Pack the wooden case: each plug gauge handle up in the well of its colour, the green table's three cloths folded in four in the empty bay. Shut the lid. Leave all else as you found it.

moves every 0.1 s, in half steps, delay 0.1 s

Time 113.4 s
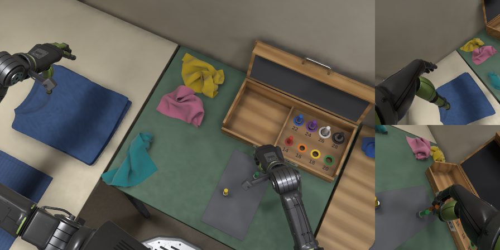C569 R537865350500600500477500597004t516538624i524556625m506558625r490541557l478541551e565835256 L393786395501600500456500410096t515512623i521394624m504394625r487393622l472396602e337767320

R501486497r499502499
R502474499
R503458501e510478510
R506444501500502500500
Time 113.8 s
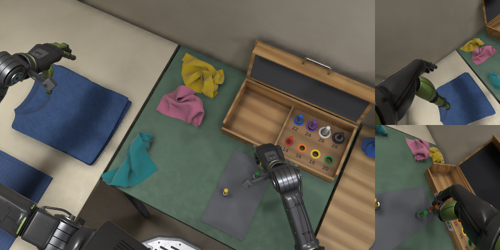C569 R537861350500600500477500597004t516538624i524556625m506558625r490543556l478541551e565834257 L393786395501600500456500410096t515512623i521394624m504394625r487393622l472396602e337767320

R515438504500512500500
R528442510501522502500
R545462513500528500500
R556486515500532500500
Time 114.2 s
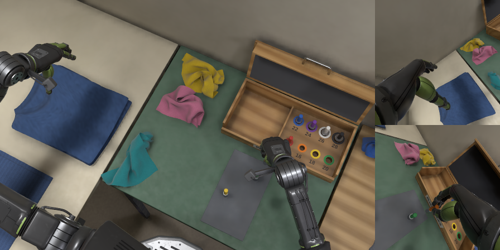C569 R542849352499600500488500599004t516538624i524556625m506558625r490543556l478541551e567828260 L393786395501600500456500410096t515512623i521394624m504394625r487393622l472396602e337767320

R557496517502534499500
R555498516502534499500
R553498514500534500500
R555500516500536500500
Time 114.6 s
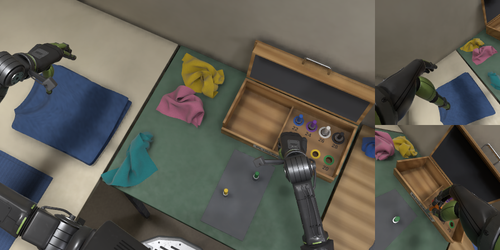C569 R552849355500600500510500599004t516538624i524556625m506558625r490543556l478541551e567827262 L393786395501600500456500410096t515512623i521394624m504394625r487393622l472396602e337767320

R558506521502534499500
R561512526502532499500
R554520529502526499500
R541526528500518500500
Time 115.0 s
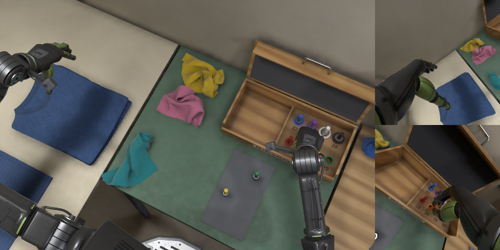C569 R567851361500600500538500593004t516538624i524556625m506558625r490543556l478541551e566826265 L393786395501600500456500410096t515512623i521394624m504394625r487393622l472396602e337767320

R527522522500510500500
R519514514502506499500
R509506506
hold
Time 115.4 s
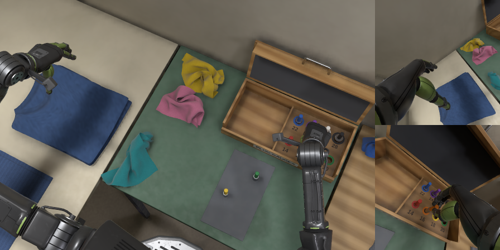C569 R572856366499600500545500590004t516538624i524556625m506558625r490543556l478541551e564826270 L393786395501600500456500410096t515512623i521394624m504394625r487393622l472396602e337767320

hold
hold
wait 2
R501500497
R501502497
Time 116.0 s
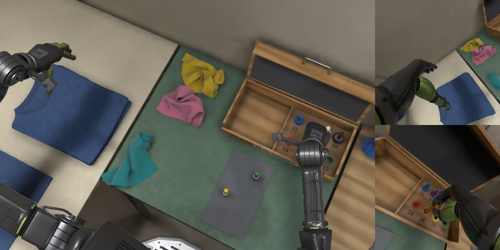C569 R572856366500600501544500590004t516538624i524556625m506558625r490543556l478541551e563827270 L393786395501600500456500410096t515512623i521394624m504394625r487393622l472396602e337767320

R501504497
R502504499
R502506499
R501506497
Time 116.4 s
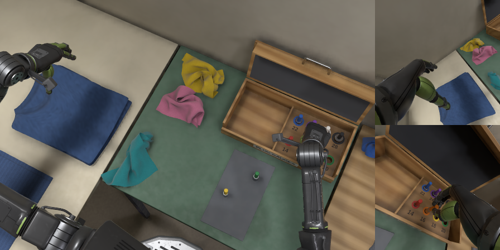C569 R572857366500600501544500590004t516538624i524556625m506558625r490543556l478541551e563827270 L393786395501600500456500410096t515512623i521394624m504394625r487393622l472396602e337767320

R501506497
R501506497
R501508497t499509497
R501508497
